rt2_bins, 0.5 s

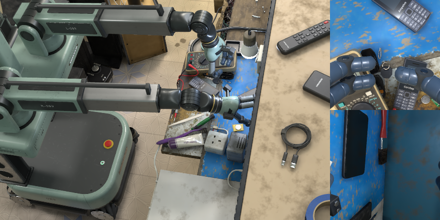R 910 -56 116, 90 18 -40, 39 11 92, 126, tips 0 -75 146, 12 74 147, -12 74 147. L 756 117 99, 26 -1 -97, -33 -94 -8, 21, tips 0 20 130, 12 -18 131, -12 -18 131. Camera 995 -985 1614, -23 50 -84, 97 23 -13

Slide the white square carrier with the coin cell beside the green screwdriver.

0 133 128 126 132 125 125 0 128 128 128 128 128 128 128 128 128 130 127 126 127 127 127 211 128 128 128 128 128 128 128 128 128
